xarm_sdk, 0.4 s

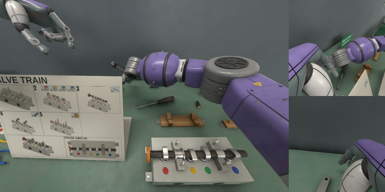R 673 129 71, 9 49 -87, 98 -18 0, 63, tips 15 -6 124, 15 100 125, 6 44 74, -10 40 66. L 461 224 341, -41 -49 -77, -77 64 0, 25, tips 15 -19 125, 15 -75 125, 6 -43 74, -10 -40 66. Base. Head 0 42. Camera 188 0 413, 74 0 -67, 0 -100 0
right.set_servo_cartesian([673.0, 128.7, 70.9, -179.8, -29.7, 79.5])
right.set_gripper_position(557)
right.move_thumb(14.8, -6.1, 124.4)
right.move_index(15.2, 100.0, 125.4)
right.move_middle(6.3, 43.6, 74.3)
right.move_ring(-10.0, 40.1, 66.2)
left.set_servo_cartesian([461.1, 223.7, 341.1, 179.8, -39.3, -129.6])
left.set_gripper_position(222)
left.move_thumb(14.9, -19.0, 124.9)
left.move_index(14.7, -74.7, 125.5)
left.move_middle(6.4, -43.3, 74.4)
left.move_ring(-9.9, -40.2, 65.8)
base.move(0.0, 0.0, 0.0)
head.move(-0.1, 42.3)

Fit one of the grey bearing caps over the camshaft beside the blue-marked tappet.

right.set_servo_cartesian([673.5, 137.5, 65.6, -179.9, -29.7, 79.5])
right.set_gripper_position(553)
right.move_thumb(15.2, -5.8, 124.2)
right.move_middle(6.3, 43.7, 73.6)
right.move_ring(-10.0, 39.8, 66.2)
left.set_gripper_position(221)
left.move_thumb(15.0, -19.0, 124.9)
left.move_index(14.6, -74.5, 125.4)
left.move_middle(6.3, -43.4, 74.6)
